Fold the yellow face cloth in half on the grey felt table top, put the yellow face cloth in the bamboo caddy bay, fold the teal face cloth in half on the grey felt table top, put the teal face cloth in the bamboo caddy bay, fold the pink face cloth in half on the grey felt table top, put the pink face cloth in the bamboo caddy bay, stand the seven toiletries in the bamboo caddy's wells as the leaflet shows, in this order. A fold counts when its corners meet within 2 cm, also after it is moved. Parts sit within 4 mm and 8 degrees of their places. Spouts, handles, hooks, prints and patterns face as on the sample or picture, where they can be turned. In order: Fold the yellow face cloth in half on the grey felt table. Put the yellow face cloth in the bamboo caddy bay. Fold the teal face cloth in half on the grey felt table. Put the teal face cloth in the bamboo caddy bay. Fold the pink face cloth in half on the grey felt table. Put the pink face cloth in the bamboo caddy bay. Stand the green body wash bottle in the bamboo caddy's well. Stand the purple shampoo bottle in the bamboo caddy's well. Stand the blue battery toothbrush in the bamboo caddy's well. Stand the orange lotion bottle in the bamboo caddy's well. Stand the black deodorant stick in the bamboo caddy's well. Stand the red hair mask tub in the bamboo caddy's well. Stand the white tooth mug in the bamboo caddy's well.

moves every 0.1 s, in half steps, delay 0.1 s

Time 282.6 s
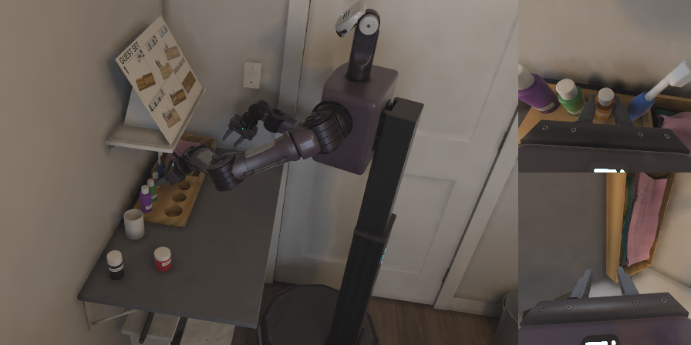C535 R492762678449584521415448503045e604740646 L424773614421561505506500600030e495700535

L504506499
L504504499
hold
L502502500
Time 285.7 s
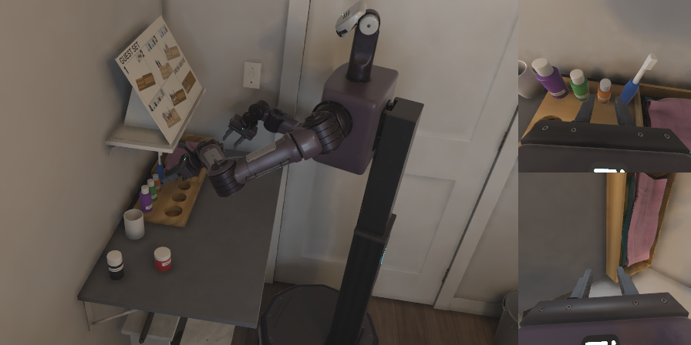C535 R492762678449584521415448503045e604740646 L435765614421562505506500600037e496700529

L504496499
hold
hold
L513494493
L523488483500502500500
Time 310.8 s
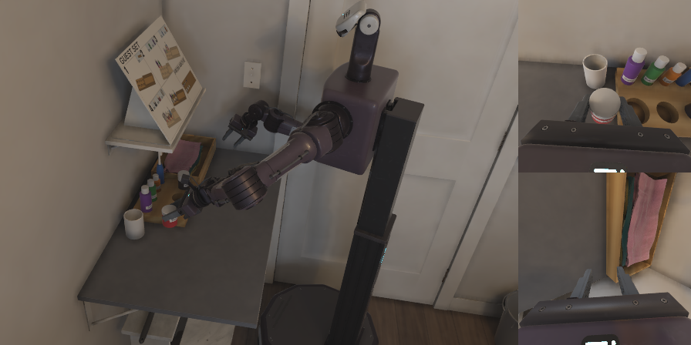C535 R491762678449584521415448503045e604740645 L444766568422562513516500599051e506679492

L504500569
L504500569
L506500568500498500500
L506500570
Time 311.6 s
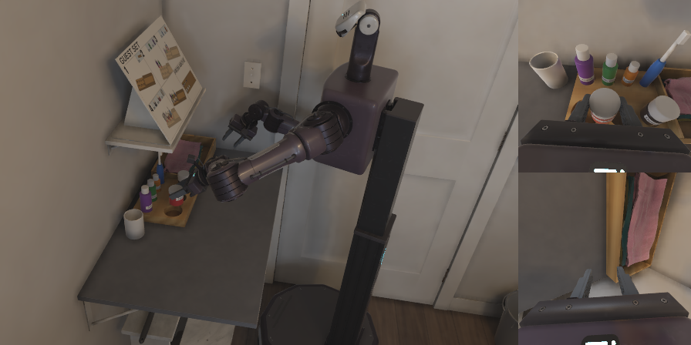C535 R492762678449584521415448503045e604739646 L446768598422562512515500599051e497692514

L507502533
L507502523
hold
L503498504
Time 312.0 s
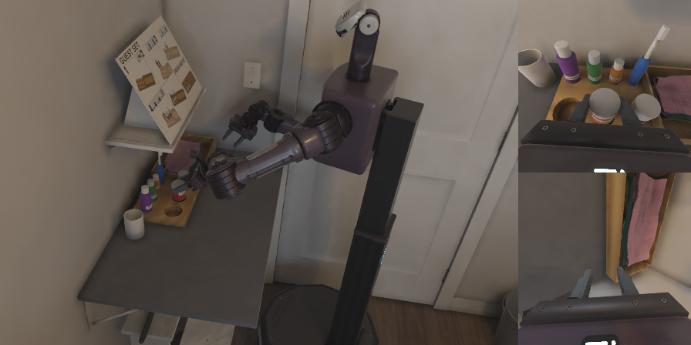C535 R492762678449584521415448503045e604739646 L447769605422562512515500599051e496694518

hold
hold
hold
L502498500500498502500
L502500498
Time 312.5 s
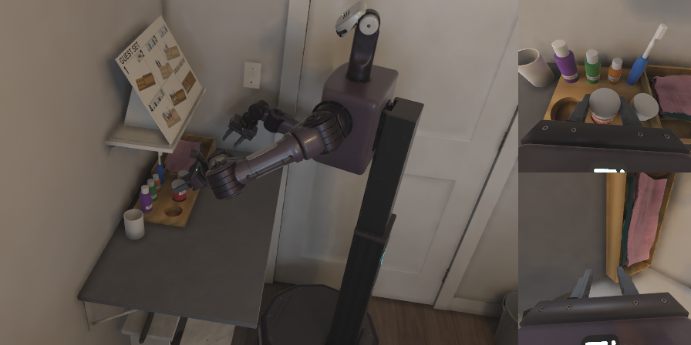C535 R492762678449584521415448503045e604739646 L447769605422561512515500599051e496694519

L502502500
L502504500
L502504500
L502504500
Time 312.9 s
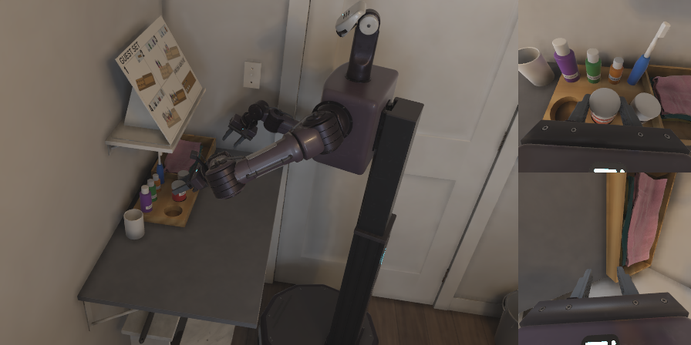C535 R492762678449584521415448503045e604739646 L446770605422561511514500599051e496694519

L504504501
L504504501
L502506500
L502506500
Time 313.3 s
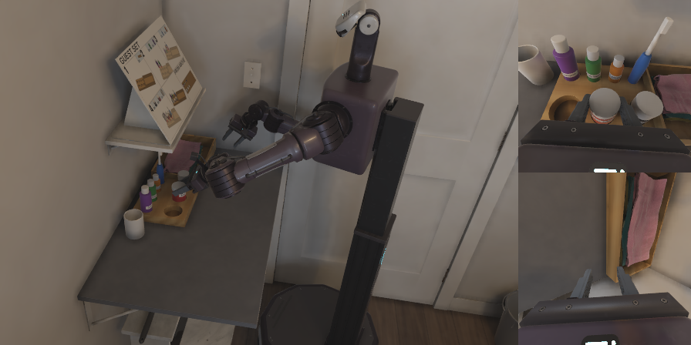C535 R492762678449584521415448503045e604739646 L446772605422561511514500599051e496694520

L502506502
L502506502
L504508499
L504508499
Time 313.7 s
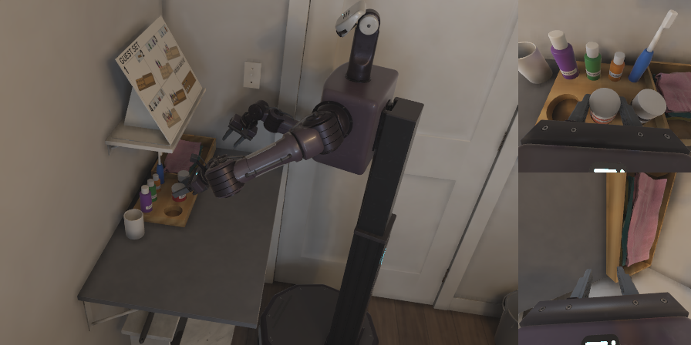C535 R492762678449584521415448503045e604739646 L447774605422561511514500599051e496695521

L502506500
L502506500
L502506500
L502504500
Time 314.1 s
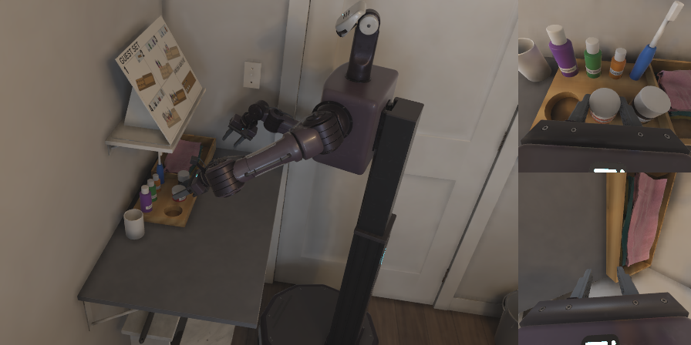C535 R492762678449584521415448503045e604739646 L447776605422561511514500599051e496695522

L502504500
hold
L504502501
hold
L502498500
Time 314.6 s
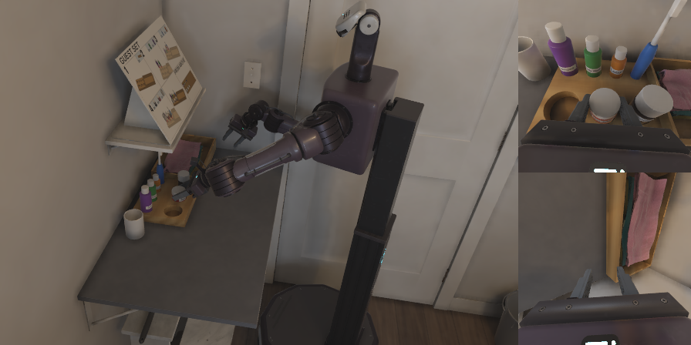C535 R492762678449584521415448503045e604739646 L447776605421561511514500599051e495695522

L502498500
hold
hold
hold
hold
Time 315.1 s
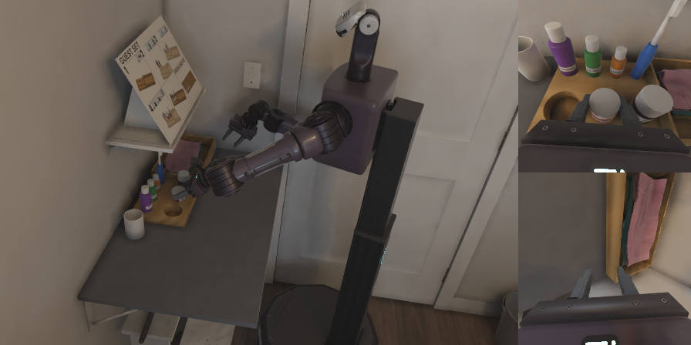C535 R492762678449584521415448503045e604739646 L446776605422561511514500599051e495695522

L502498500500500500510
L502498500500500500507
hold
hold
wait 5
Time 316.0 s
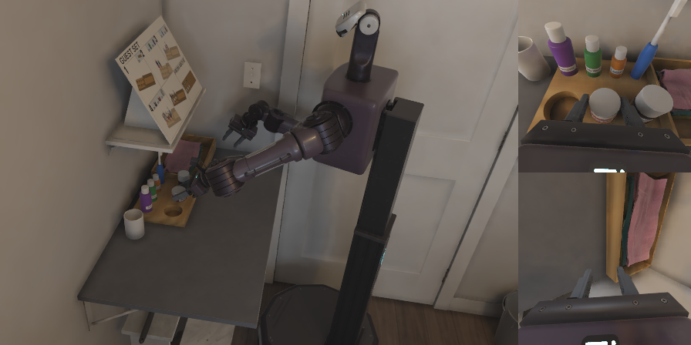C535 R492762678449584521415448503045e604739646 L446776605422561511514500599058e495695522

L508496500
L514490499
L520484498
L524478497
L530474496
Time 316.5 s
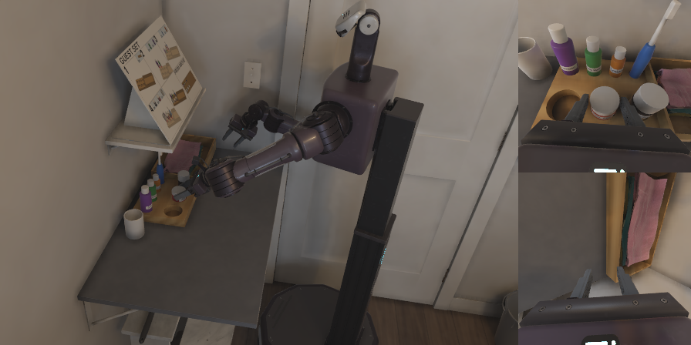C535 R492762678449584521415448503045e604739646 L449774605422561512514500599058e496694520

L534472495
L532474495
L527478494
L522484498
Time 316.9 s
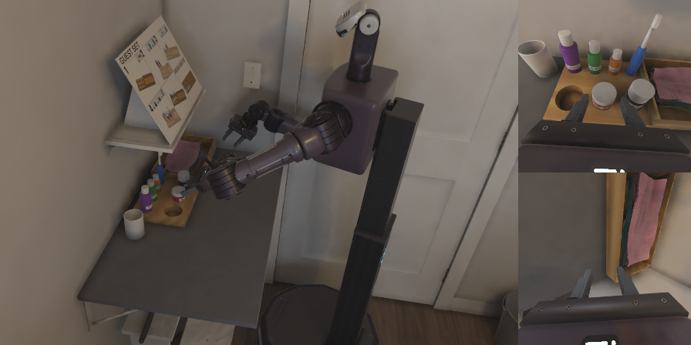C535 R492762678449584521415448503045e604739646 L456769603422561511514500599058e497694516

L514488499
L508492500
hold
hold
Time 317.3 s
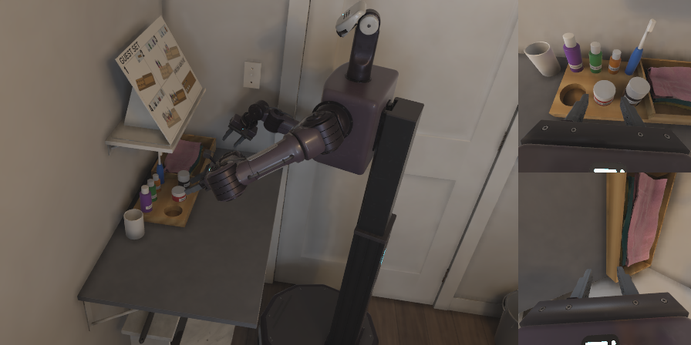C535 R492762678449584521415448503045e604739646 L458766603422561511514500599058e497694516

L498494488
L495490476
L492486463500502500500
L488482453
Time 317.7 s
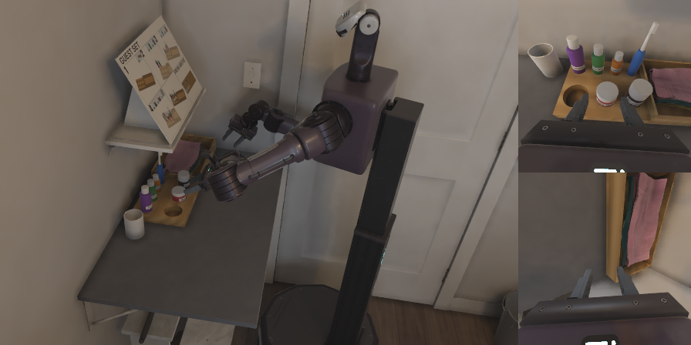C535 R492762678449584521415448503045e604739646 L457765600422561512515500599058e497691511

L480482443500502500500
L476486435498502500509
L474490434500504500500
L472494432500504500518
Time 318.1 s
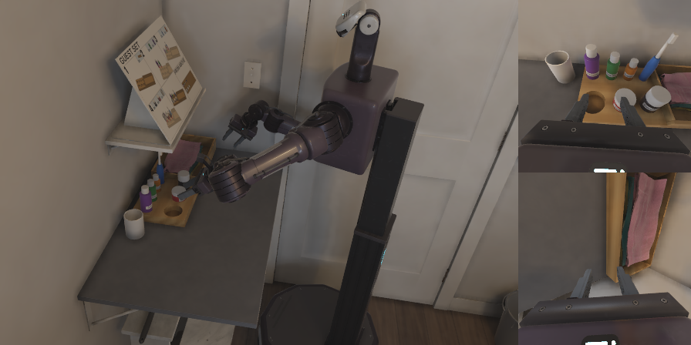C535 R492762678449584521415448503045e604739645 L452762587422561513516500599058e501682500

L470496433
L466496434500502500527
L462496436
L462498443500502500528
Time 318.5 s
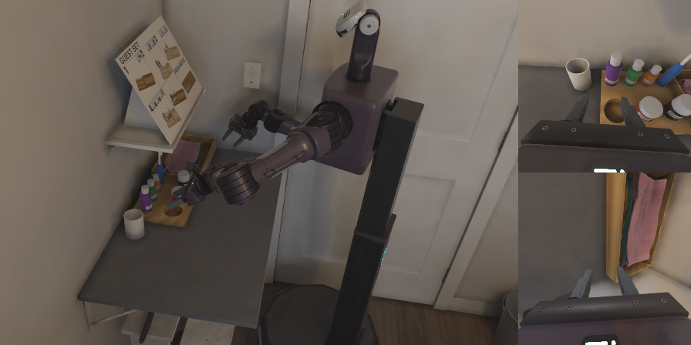C535 R492762678449584521415448503045e604739645 L445761572423562515519500598065e507677490

L455500452500504500500
L449500460
L451502469498502502500
L457504480
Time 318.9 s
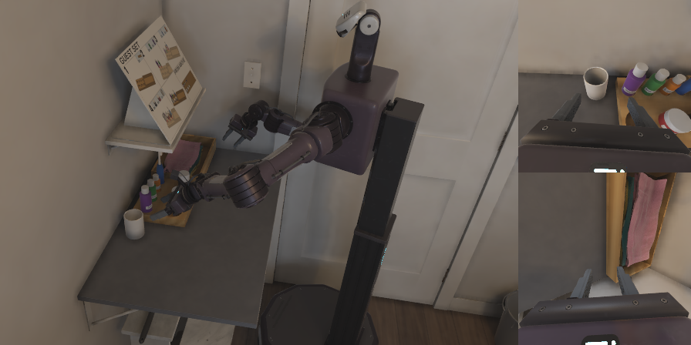C535 R492762678449584521415448503045e604739645 L434762561423562516520500598086e510675487

L467504488500502500500
L478502492
L489498496
hold
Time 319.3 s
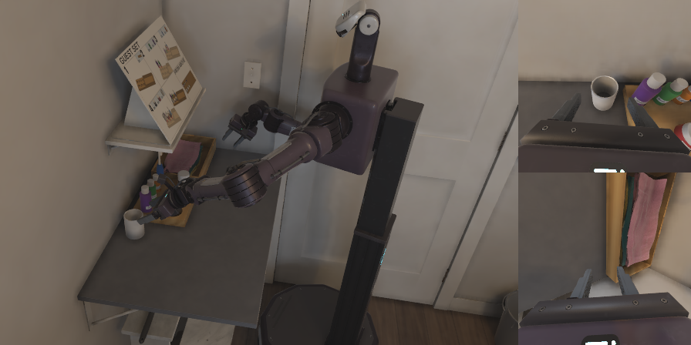C535 R491762678449584521415448503045e604739645 L427763559423562517522500598086e509675488

hold
hold
L500502502
L496506503
L493508504
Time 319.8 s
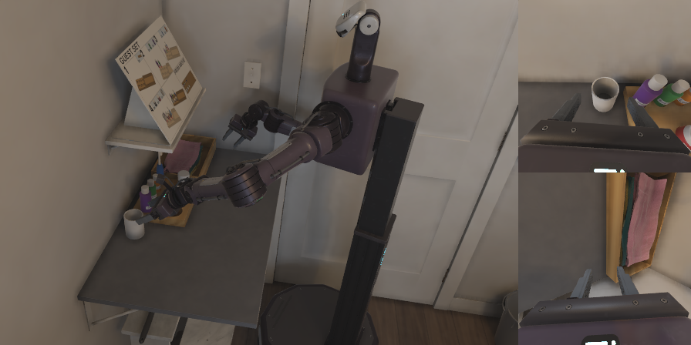C535 R492762678449584521415448503045e604739645 L426764559423561517522500598086e508676489

L489510504
L485512505
L483516506
L481516506
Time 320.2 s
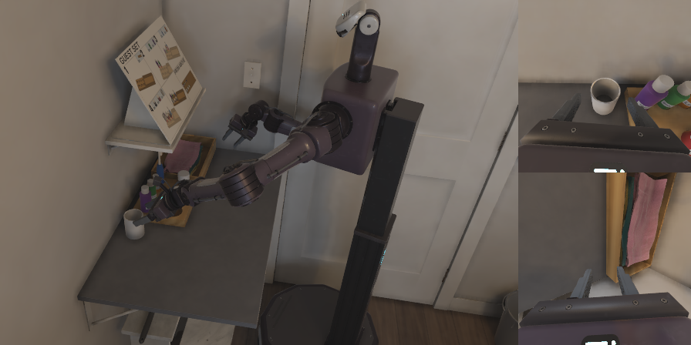C535 R492762678449584521415448503045e604739645 L423767560423561517522500598086e506678492

L481516506
L481514506
L483514506
L485512505e486506521
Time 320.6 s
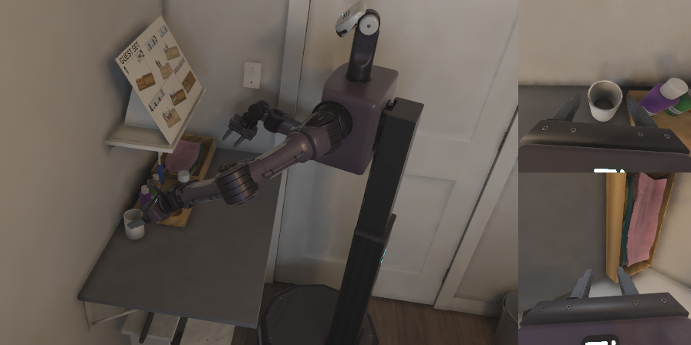C535 R491762678449584521415448503045e604739645 L418771561423561517522500598086e503680496

L489510504e486504521
L491504504
L496504503
L500502500
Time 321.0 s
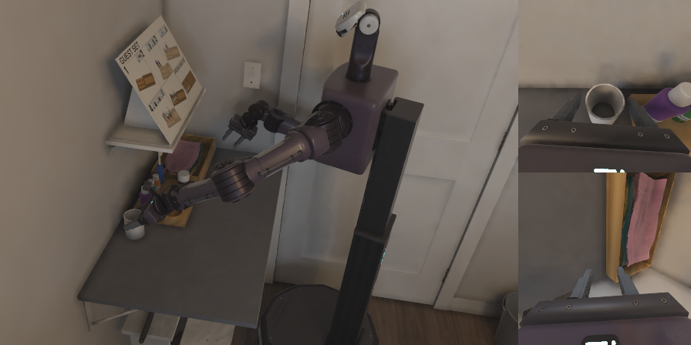C535 R492762678449584521415448503045e604739645 L415773562423561517522500598086e501681499

hold
hold
L502496502500500500496
hold
hold
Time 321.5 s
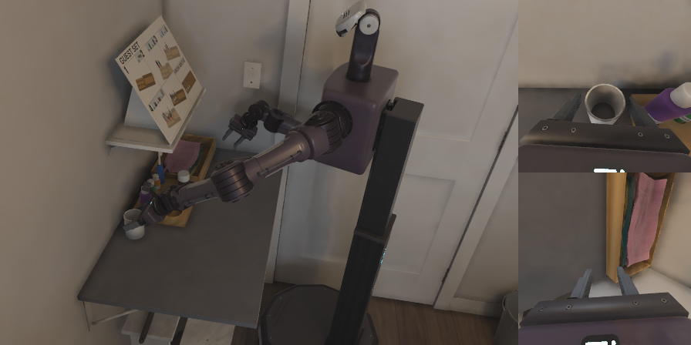C535 R492762678449584521415448503045e604739645 L414773562423562517522500598086e501681499

L504498499
hold
L504498499500500500496
L502498502
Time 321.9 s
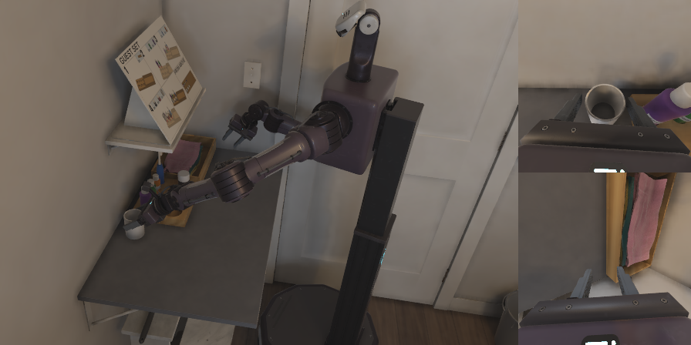C535 R492762678449584521415448503045e604739645 L414773562423562517522500598078e501681499

L502498502500500500496
hold
L502496500500500500496
hold
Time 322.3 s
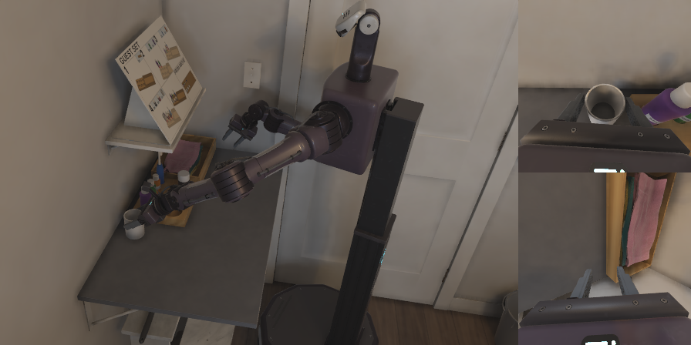C535 R492762678449584521415448503045e604739645 L414774562423562517522500598070e501681499

L502496502500500500496
hold
L502498502500500502496
hold
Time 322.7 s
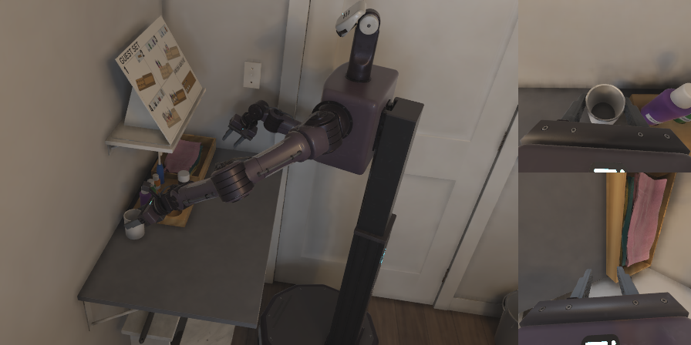C535 R492762678449584521415448503045e604739645 L414773562423562517522500598063e501681499

L504498499500500500496
hold
hold
L502498502
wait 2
L504488501
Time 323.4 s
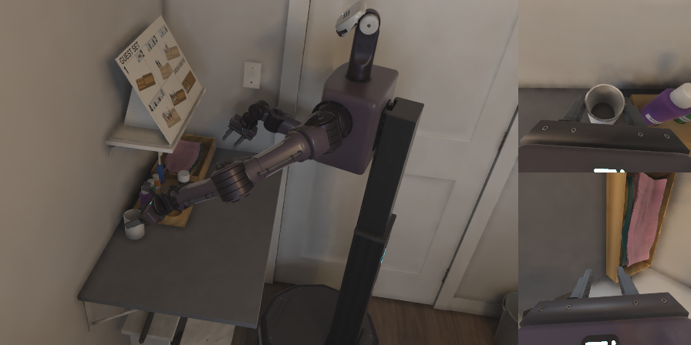C535 R492762678449584521415448503045e604739645 L414773562423562517522500598063e501681499

L508478500
L512466500
L522460499
L537458501
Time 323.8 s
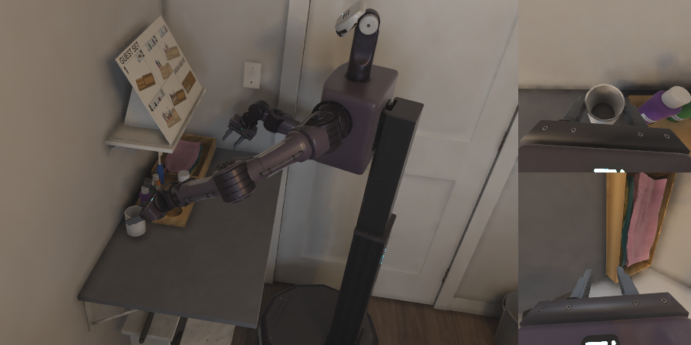C535 R491762678449584521415448503045e604739645 L417767561423562517522500598063e503678495

L550462506
L557474509
L556484515
L556492525
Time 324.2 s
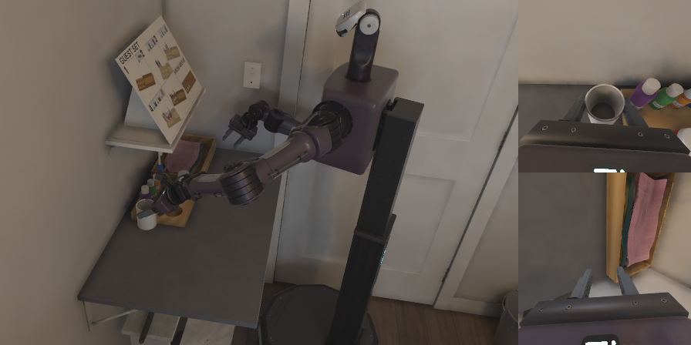C535 R492762678449584521415448503045e604739645 L428761563423562517522500598063e508675489

L554496536
L550498545
L543496550
L535500552
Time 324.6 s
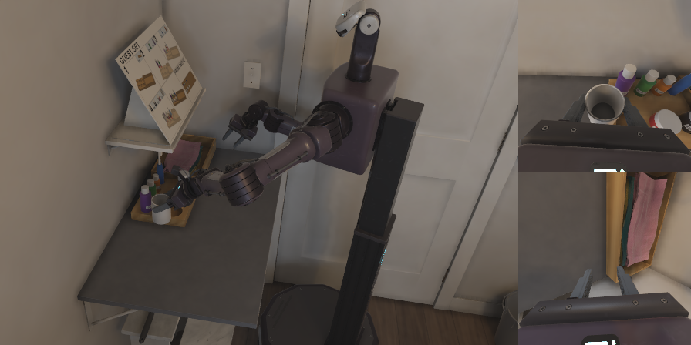C535 R492762678449584521415448503045e604739645 L439761572423562517522500598063e506677492

L529504551e473512536
L522506548
L517506541
L512504530
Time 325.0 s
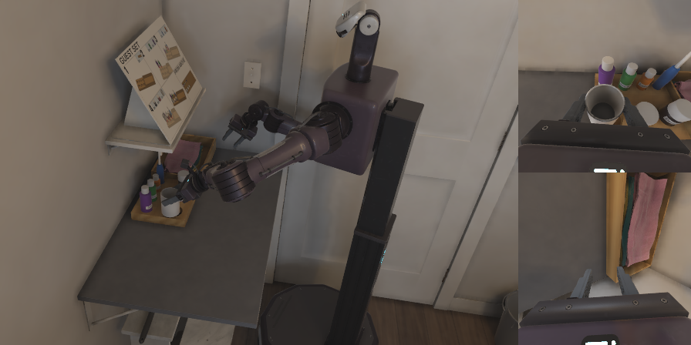C535 R491762678449584521415448503045e604740646 L443763583423562517522500598063e501680499

L508502521
L504500511
hold
hold
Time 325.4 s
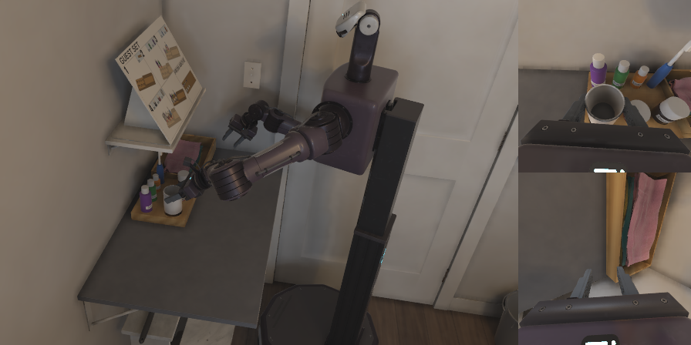C535 R492762678449584521415448503045e604740646 L444763586423562517522500598063e500681501

hold
L504500499
hold
L504502499
L504502499
L504504501
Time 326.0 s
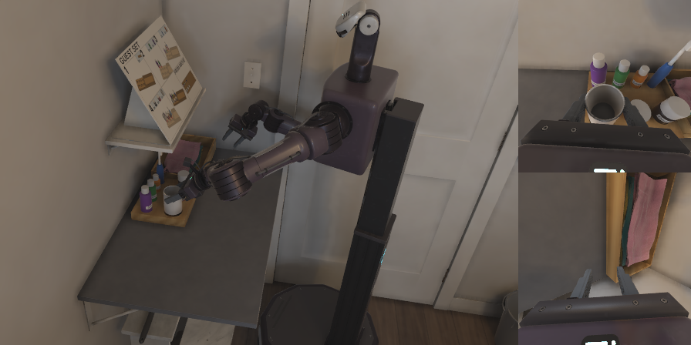C535 R492762678449584521415448503045e604740646 L444764585423562517522500598063e500681501

L502504502
L502504502
L502504502
L504504501
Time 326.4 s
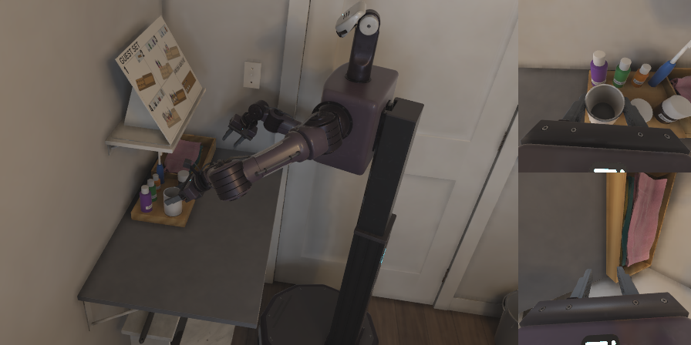C535 R492762678449584521415448503045e604740646 L444765585423562517522500598063e500682501

L504504499
L502506500
L502506502
L504508501
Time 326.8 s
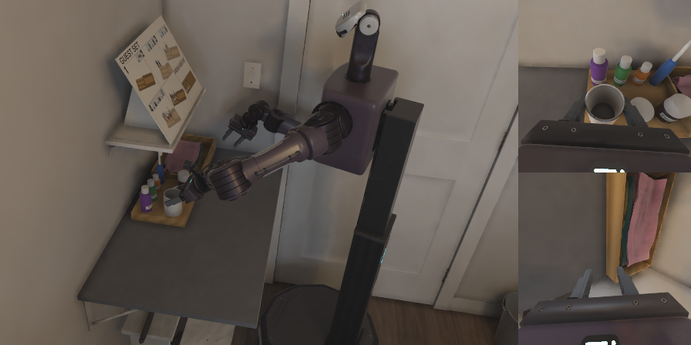C535 R492762678449584521415448503045e604740646 L444767585423562517522500598063e499682502

L502508500
L502506500
L502506502
L504506501
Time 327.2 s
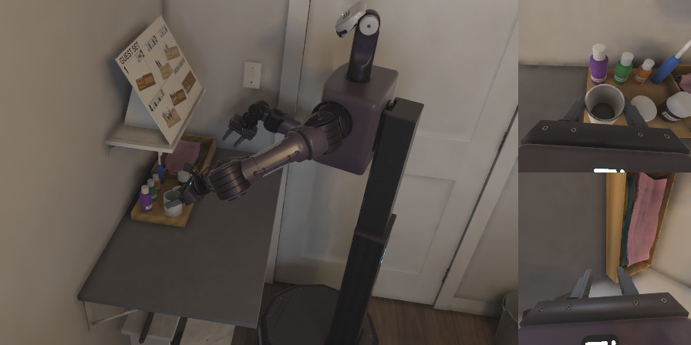C535 R492762678449584521415448503045e604740646 L444769585423562517522500598063e499683503

L504506499
L502506500
L502504502
L504504501
